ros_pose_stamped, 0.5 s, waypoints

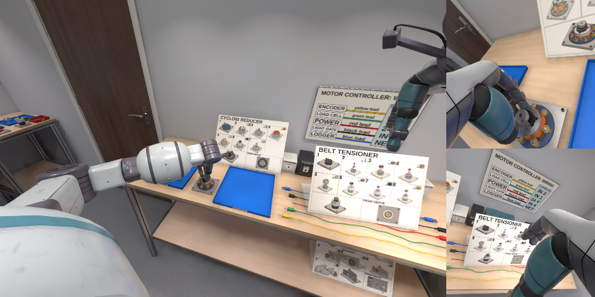R 694 0 483, 0 0 -100, 100 0 0, 119, tips 21 -13 152, 30 130 154, 6 130 155. L 614 585 73, 1 3 -100, -36 -93 -3, 18, tips 21 -38 154, 34 -77 155, 9 -76 155. Camera 155 59 664, 64 56 -53, 66 -75 0
right_pose: {position: {x: 0.6942, y: -0.0001, z: 0.4826}, orientation: {x: -0.707, y: -0.707, z: 0.000, w: 0.001}}
right_gripper: {position: 0.1190}
right_thumb: {thumb_x: 0.0213, thumb_y: -0.0135, thumb_z: 0.1519}
right_index: {index_x: 0.0300, index_y: 0.1296, index_z: 0.1536}
right_middle: {middle_x: 0.0057, middle_y: 0.1303, middle_z: 0.1545}
left_pose: {position: {x: 0.6138, y: 0.5854, z: 0.0730}, orientation: {x: -0.983, y: 0.183, z: -0.001, w: 0.017}}
left_gripper: {position: 0.0182}
left_thumb: {thumb_x: 0.0213, thumb_y: -0.0376, thumb_z: 0.1535}
left_index: {index_x: 0.0337, index_y: -0.0765, index_z: 0.1550}
left_middle: {middle_x: 0.0091, middle_y: -0.0758, middle_z: 0.1546}

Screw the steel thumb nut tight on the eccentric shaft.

right_pose: {position: {x: 0.6931, y: -0.0007, z: 0.4833}, orientation: {x: -0.707, y: -0.707, z: 0.000, w: 0.000}}
left_pose: {position: {x: 0.6129, y: 0.5853, z: 0.0736}, orientation: {x: -0.800, y: 0.600, z: -0.008, w: 0.011}}
left_gripper: {position: 0.0020}
left_thumb: {thumb_x: 0.0224, thumb_y: -0.0497, thumb_z: 0.1503}
left_index: {index_x: 0.0324, index_y: -0.0695, index_z: 0.1528}
left_middle: {middle_x: 0.0082, middle_y: -0.0721, middle_z: 0.1521}
